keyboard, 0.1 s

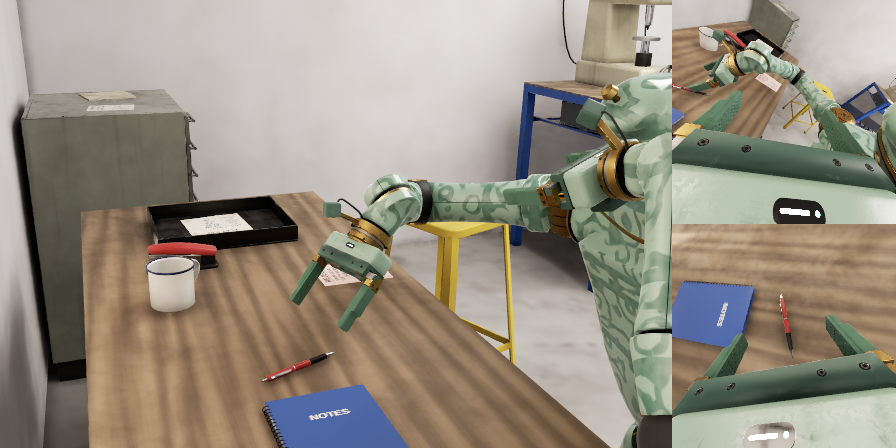R -20 479 1014, -55 71 -45, -64 0 77, 110. L 283 244 931, -44 29 85, 81 -28 51, 110. Camera 569, 0 32 95, 100 -1 0

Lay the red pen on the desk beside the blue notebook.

R> d1 r1 x1
